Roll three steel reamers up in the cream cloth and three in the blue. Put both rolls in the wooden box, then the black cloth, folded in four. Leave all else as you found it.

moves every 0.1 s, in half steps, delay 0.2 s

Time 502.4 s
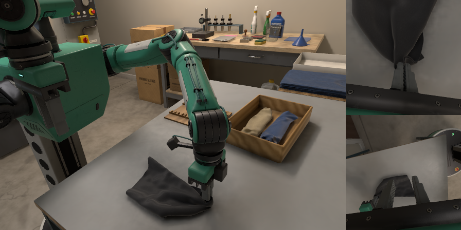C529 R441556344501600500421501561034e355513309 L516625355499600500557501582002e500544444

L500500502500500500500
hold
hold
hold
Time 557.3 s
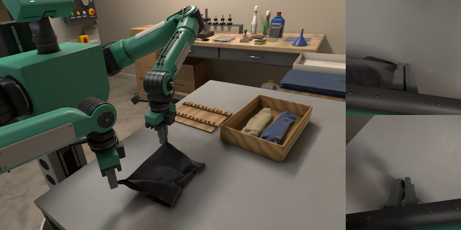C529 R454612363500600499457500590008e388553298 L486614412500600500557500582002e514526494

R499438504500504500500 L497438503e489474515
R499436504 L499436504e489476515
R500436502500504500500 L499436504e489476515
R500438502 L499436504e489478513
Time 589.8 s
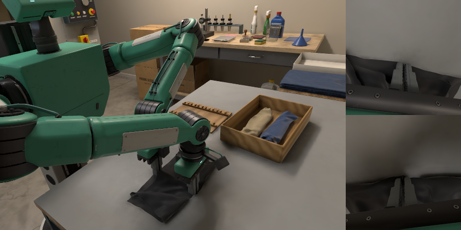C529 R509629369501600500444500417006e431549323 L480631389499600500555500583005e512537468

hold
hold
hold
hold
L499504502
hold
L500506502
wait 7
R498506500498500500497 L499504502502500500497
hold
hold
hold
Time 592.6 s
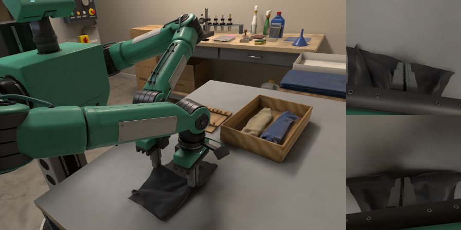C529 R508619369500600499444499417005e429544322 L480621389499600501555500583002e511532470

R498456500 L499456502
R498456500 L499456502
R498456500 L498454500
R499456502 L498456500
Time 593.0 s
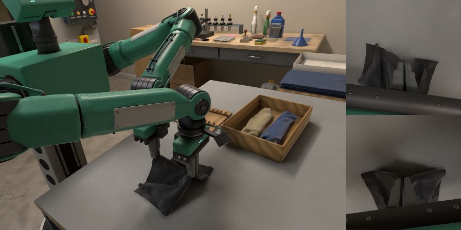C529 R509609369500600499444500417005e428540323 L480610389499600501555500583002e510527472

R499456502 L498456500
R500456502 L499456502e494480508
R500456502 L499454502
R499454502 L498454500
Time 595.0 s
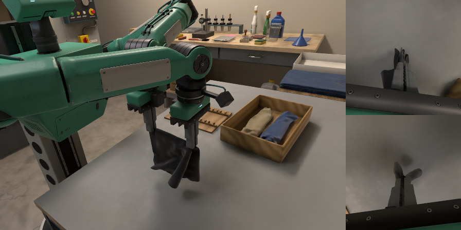C529 R508588369500600499444499417005e426530324 L480589389499600501555499583002e506518476

hold
hold
hold
hold
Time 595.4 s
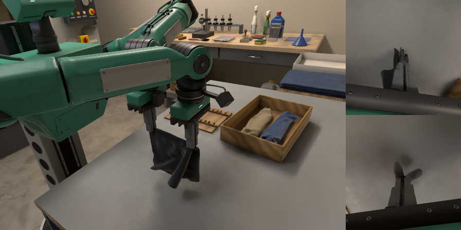C529 R508588369500600499444499417005e426530324 L480589389499600501555499583002e506518476

hold
hold
hold
hold
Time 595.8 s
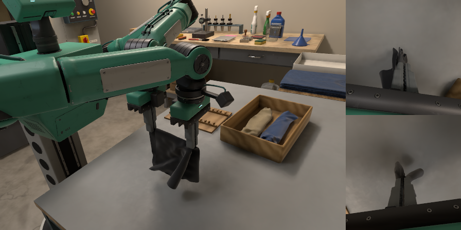C529 R508588369500600499444499417005e426530324 L480589389499600501555499583002e506518476

hold
hold
hold
hold
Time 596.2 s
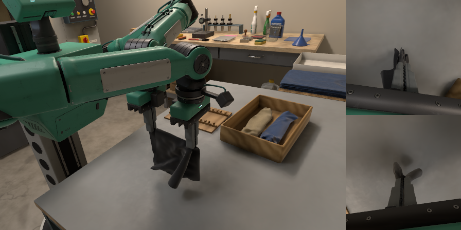C529 R508588369500600499444499417005e426530324 L480589389499600501555499583002e506518476

hold
hold
hold
hold
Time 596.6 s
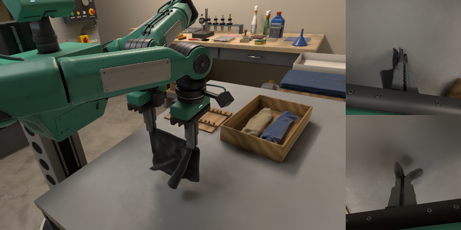C529 R508588369500600499444499417005e426530324 L480589389499600501555499583002e506518476

hold
R498496500500504500500 L499496504498504500500
R498494500500508500500 L502494508498506500500
R496492501500512500500 L505492513500512500500e502498510
R494488501500518500500 L508488517500518500500
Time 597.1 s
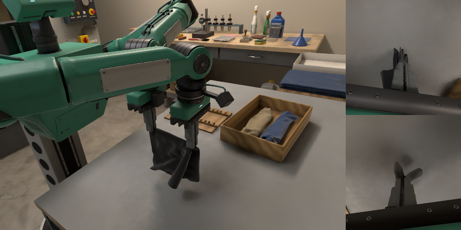C529 R508588369500600499443500418005e426530324 L480589389499600500557500582002e507518478

R492482500500524500500 L511484522500524500500
R490480500500528498500e495482505 L515480527500530500500
R488480503498532499500 L517480529502532500500
R488480503498532500500 L519480528502532500500
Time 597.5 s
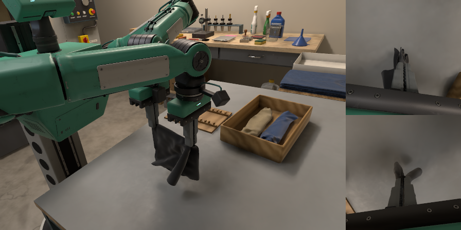C529 R507585369500600500429500430005e424527325 L483586394499600500571500571002e508518482

R488478503500532500500 L519480526500532500500
R486480503500532500500 L521480526500532500500
R485478506500534500500 L521478526501534498500e508504525
R485478508500534500500 L520478524501534498500e506502523
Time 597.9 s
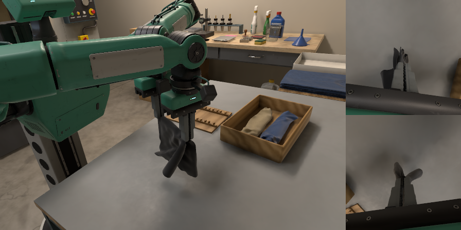C529 R505581369500600499416500446005e422523325 L487582399499600501584500554002e511520489

R485478508500532498500 L522480522500532500500e506506523
R485480508498532499500 L521480520500532500500
R484482510500532500500 L521480520502532500500
R484482510500532500500 L523482519502532500500
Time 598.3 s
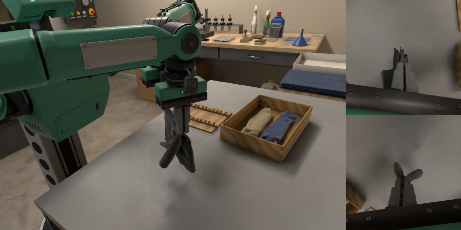C529 R502577370500600499405500469005e419519325 L491578403500600501595500532002e512520494

R484484510500534500500 L525484517500534500500
R482486512500534500500 L522486515500534498500
R483486514500532500500 L522488515500532498500
R483488514500532500500 L522488515500532500500
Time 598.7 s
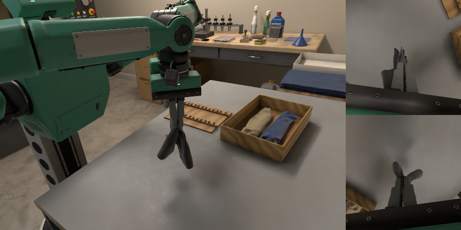C529 R499574373500600499400500494005e417516326 L497575407500600501600500507002e513523498

R483490516500532500500 L524490513502532500500e505508511
R484490518500532500500 L523490511502532500500e504506507
R484490518498534500500 L521488509500534500500e504508507
R484488520498534500500 L521488509500534500500
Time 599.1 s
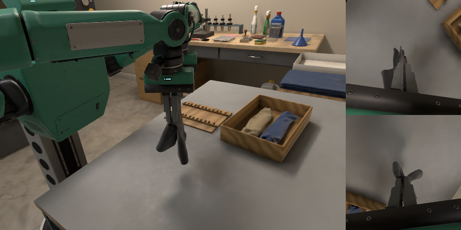C529 R496571376500600499402500518005e415512327 L502573410500600501599500483002e514525501

R485488522500532500500 L523490509500532498500
R485490522500532500500 L522490507500532498500
R485490522500532500500 L519490504502532500500
R487490522500530500500 L517490504502530500500
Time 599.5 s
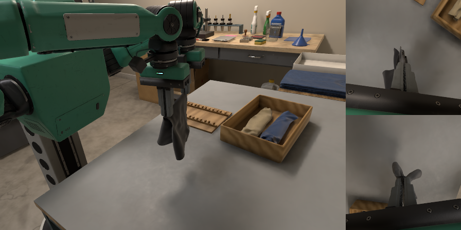C529 R492569381499600499411500545005e414508330 L508570411500600501590500456002e515527503

R490490519500526498500e498480517 L515492503500526498500
R490492517500522500500 L511492502500522498500
R493494512500514500500 L505494503500516500500
R496496507500508500500 L502496501500508500500
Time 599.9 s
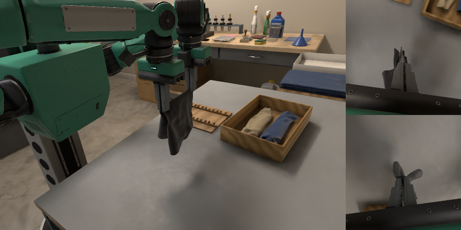C529 R491568385500600499420500560005e413504333 L511569412501600501580500441002e516528503

R497498503 L502498500500504500500
hold
hold
hold
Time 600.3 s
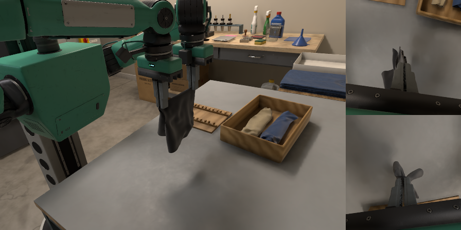C529 R490567386499600499424500565005e413503334 L512568412500600501577500436002e516529503

hold
hold
hold
L500498500
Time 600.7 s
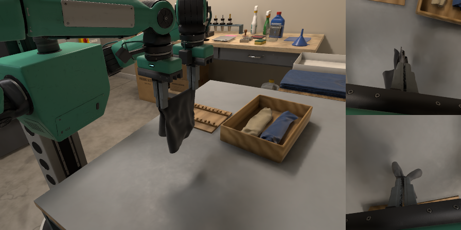C529 R490567386499600499424500565005e413503334 L512568412501600501577500436002e516529503

hold
hold
hold
hold
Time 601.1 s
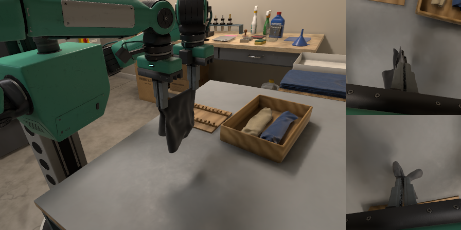C529 R490567386499600499424500565005e413503334 L512568412500600501577500436002e516529503

hold
hold
hold
hold
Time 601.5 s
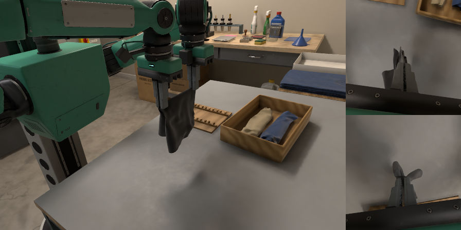C529 R490567386499600499424500565005e413503334 L512568412501600501577500436002e516529503

hold
hold
hold
hold
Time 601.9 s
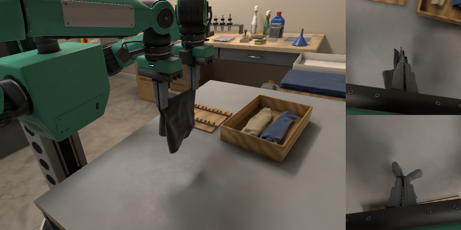C529 R490567386499600499424500565005e413503334 L512568412501600501577500436002e516529503

hold
hold
hold
hold
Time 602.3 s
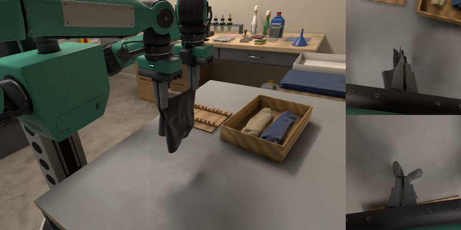C529 R490567386499600499424500565005e413503334 L512568412501600501577500436002e516529503

hold
hold
hold
hold
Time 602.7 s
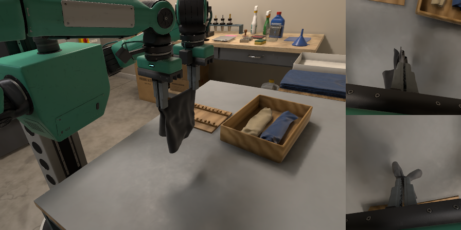C529 R490567386499600499424500565005e413503334 L512568412500600501577500436002e516529503

hold
hold
hold
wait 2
B500503500
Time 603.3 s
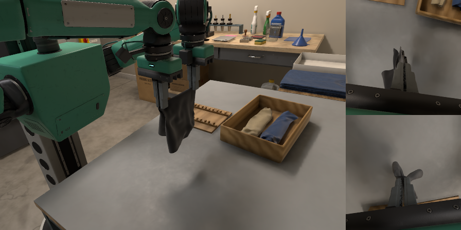C529 R490567386499600499424500565005e413503334 L512568412501600501577500436002e516529503

B501511500
B503521500
B505532500
B506542500
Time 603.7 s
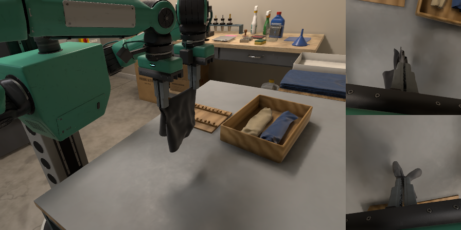C529 R492567389500600500424500565005e415503337 L514568414501600501577500436002e518529506

B506550500
B507557500
B508562500
B508564500
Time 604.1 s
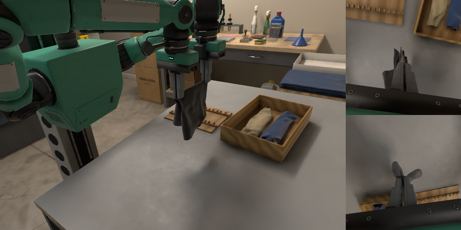C529 R505567406499600499424500565005e428503354 L527568432501600501577500436002e531529524

B509568500
B509566501
B508565501
B508560500
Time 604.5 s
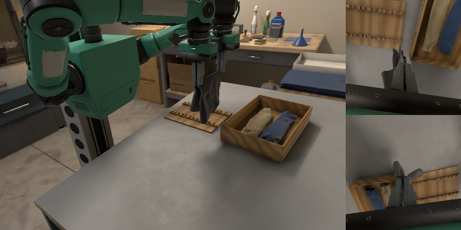C529 R524567433499600499424500564005e445503378 L547569459500600501577500436002e548529547

B508556500
B506549500
B505540500
B504530500
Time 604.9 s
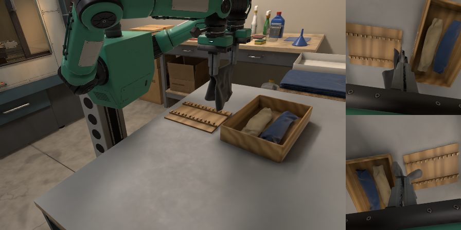C529 R538567452499600499424500564005e459503397 L560569478500600501577500436002e562529567

B503520501
L495498497 B501509500
hold
hold
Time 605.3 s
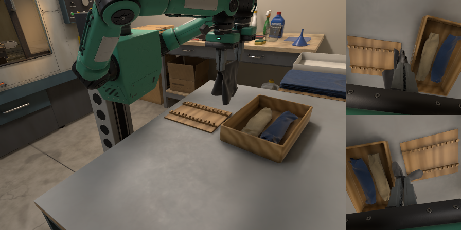C529 R542567458499600499423500564005e465503405 L565569483500600501577500436002e568529574

hold
hold
hold
hold
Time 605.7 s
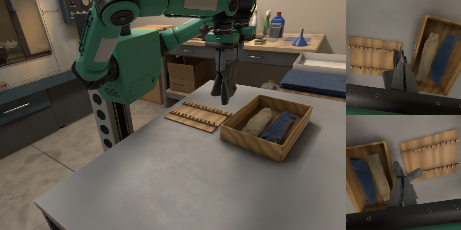C529 R542567457499600499424500564005e465503405 L564568483501600501577500436002e568529574

hold
hold
hold
hold
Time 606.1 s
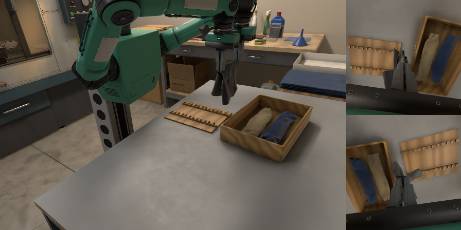C529 R542567457499600499424500564005e465503405 L564568483501600501577500436002e568529574

hold
hold
hold
hold
hold
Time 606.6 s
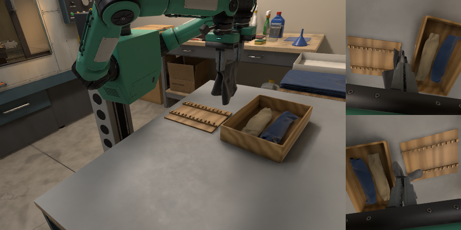C529 R542567457499600499424500564005e465503405 L564568483501600501577500436002e568529574

hold
hold
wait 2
R499504502 L500504502
R501512504 L501510504
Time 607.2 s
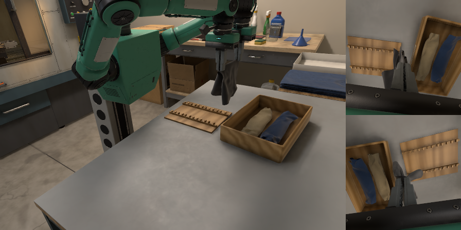C529 R542567457499600499424500564005e465503405 L564568483501600501577500436002e568529574

R506524507 L506522507
R509532510 L511534510
R511540510 L513542509
R510548508502498500500 L510546508
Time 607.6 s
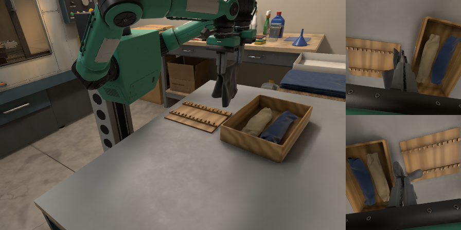C529 R543572459499600499424500564005e468505405 L566573484501600501577500436002e569532576

R509550504 L511548504
R510548498 L510548498498500500500e507522503
R512548491 L513548493
R513546487 L515546486
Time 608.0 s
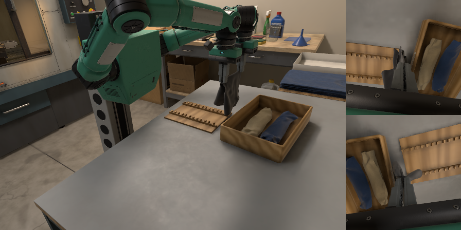C529 R546583459499600500423499564005e472509405 L568584485500600501577500436002e570537577

R520542479 L522542480
R525538474 L527538475
R528536473 L530536472
R532534470 L532534472
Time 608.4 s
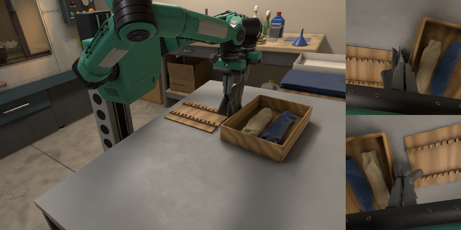C529 R551593455499600500423499564005e476515404 L573594481500600500577500436002e572542574

R532532470 L534530471
R532530470 L534526469e499510463
R533524467 L534524469
R533522467 L534522469
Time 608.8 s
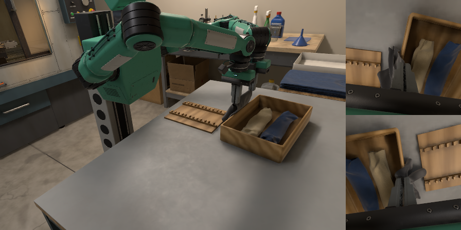C529 R559601448499600500423499564005e480521404 L582602473500600500577500436002e572546567

R533520467 L534520471
R532518470 L534518471
R530516470498500499500 L532516472
R528514473 L531512474
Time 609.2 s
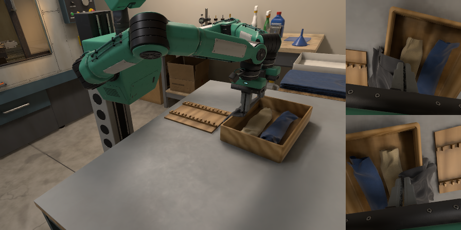C529 R566605442499600501423499564005e484526404 L589606467499600500577500436002e572549559

R527510475 L527510477
R522510478 L522508480
R515506484 L515506486
R508502490 L508502492
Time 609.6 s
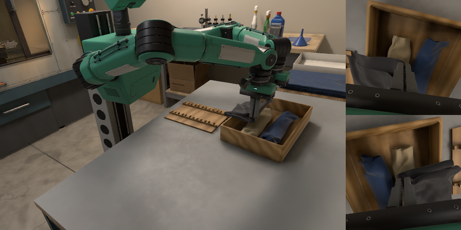C529 R573608437500600500423500564005e487530405 L595609462500600500577500436002e571552553

L503500497
hold
R498498500
hold
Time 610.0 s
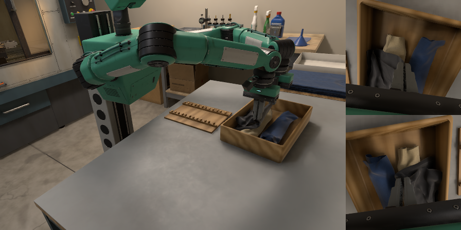C529 R574609435500600500423500564005e487531405 L597610461500600500577500436002e571552551

hold
R500500498 L502500500
R503502495 L505502497
R510508489 L512506489
R517512484 L517510484e492506467
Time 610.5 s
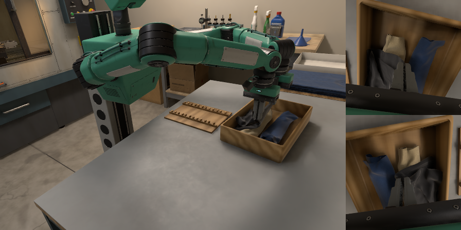C529 R574609435500600500423500564005e488532405 L597610460500600500577500436002e571553550

R522514478 L520514481
R524516478500500502500 L524514480502498500500
R524516478 L524516480
R522516478500500502500 L524516480502500500500
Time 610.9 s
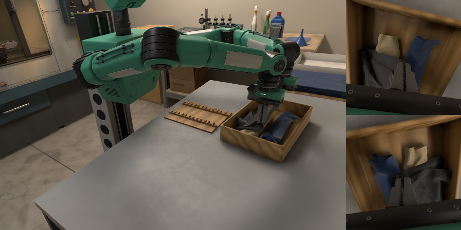C529 R579612431499600500423499564005e491536407 L602613456499600501577501436002e569554543

R520514479500500502500 L521514483502500501500
R518512481502500501500 L519512483502500501500
R515512486502500501500 L517512486502500501500
R513512487500500502500 L516514488
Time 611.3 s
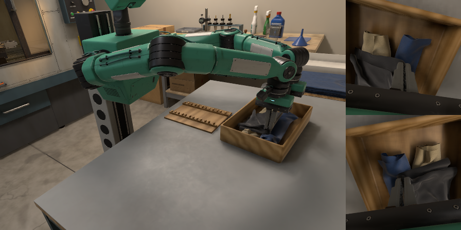C529 R584616426497600502423497564005e495542410 L607617452498600502577503436002e566558534

R510510489500500502500 L511512493502500500500
R508508492 L507508496
R505506495 L503504497500500500500
L501502498
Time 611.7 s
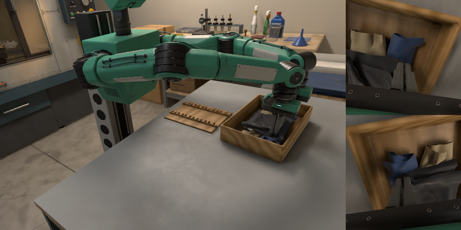C529 R587618424496600503423495564005e497546412 L610619449497600503577505437002e562560527

R500500498
L499498502
R496498501500500502500
R496498501
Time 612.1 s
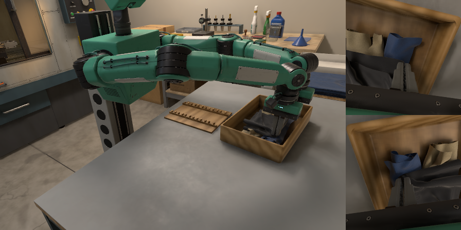C529 R588619423496600503423495564005e498547412 L610620449497600503577505437002e562561526

hold
hold
hold
R494496501 L495496505
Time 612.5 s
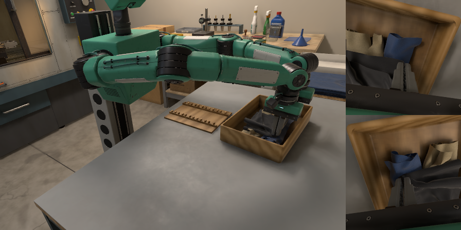C529 R588619423495600504423494564005e498547413 L611620449497600503577505437002e562561526

R493494504498500499500 L493492506
R488488509 L488486511
R484482512 L485482514
R479478517500500498500 L480476519498500499500
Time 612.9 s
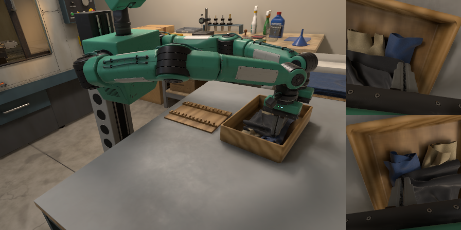C529 R587618424496600503423495564005e497545412 L609619449497600503577505437002e563560528

R475474522498500499500 L475472522497502497500e518476543
R471468525498500499500 L469468526
R469466526498500499500 L467466526500500498500
R469466526497500497500 L467464526498500499500
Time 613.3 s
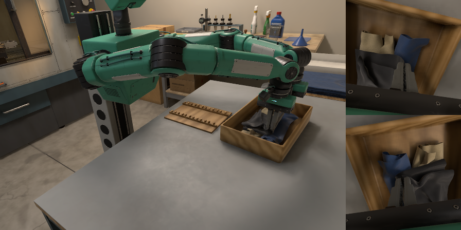C529 R582613428498600501423497564005e493539409 L605614454499600502577502436002e567555538

R469466526 L467464526498500499500
R469464526 L468464528
R471464525500500500500e485470499 L469464526500500500500
R471462525 L471462525
